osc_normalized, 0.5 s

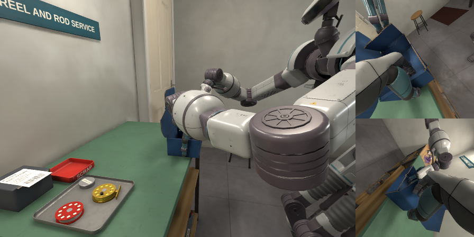R 648 -114 968, 48 1 -88, -2 100 0, 55, tips 22 20 153, 30 96 155, 5 95 154. L 665 101 844, 5 15 -99, 1 99 15, 32, tips 22 -30 153, 29 -80 152, 6 -85 153. Base. Camera 518 856 1211, 23 -94 -27, -97 -23 -1

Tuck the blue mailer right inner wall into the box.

[0.152, 0.241, -0.359, 0.000, 0.000, 0.000, 0.06, 0.000, 0.000, 0.000, 0.006, 0.005, -0.002, 0.006, -0.006, 0.000, 0.000, 0.000, 0.000, 0.000, 0.000, 0.000, 0.39, 0.000, 0.007, 0.000, 0.000, -0.006, 0.000, 0.000, -0.009, 0.001, 0.000, 0.000, 0.000]
